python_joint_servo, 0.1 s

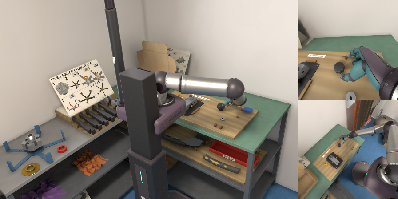R joints 65 94 53 80 9 16 -48, 615 -102 877, 11 70 -70, 99 -14 0, 44, tips 15 6 124, 15 88 125, 6 43 74, -10 40 66, -22 39 59. Torso joints 830. Base. Camera -884 -801 1853, 63 60 -49, 64 -76 -9
arm.servo_j([1.129, 1.633, 0.923, 1.400, 0.153, 0.277, -0.840])
arm.gripper.move(0.044)
arm.move_thumb(0.015, 0.006, 0.124)
arm.move_index(0.015, 0.088, 0.125)
arm.move_middle(0.006, 0.043, 0.074)
arm.move_ring(-0.010, 0.040, 0.066)
arm.move_little(-0.022, 0.039, 0.059)
torso.move(0.830)
base.move(0.000, 0.000, 0.000)

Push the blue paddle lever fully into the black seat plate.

arm.servo_j([1.123, 1.643, 0.925, 1.398, 0.151, 0.266, -0.844])
arm.gripper.move(0.045)
arm.move_middle(0.006, 0.044, 0.074)
arm.move_ring(-0.010, 0.040, 0.065)
arm.move_little(-0.021, 0.039, 0.058)
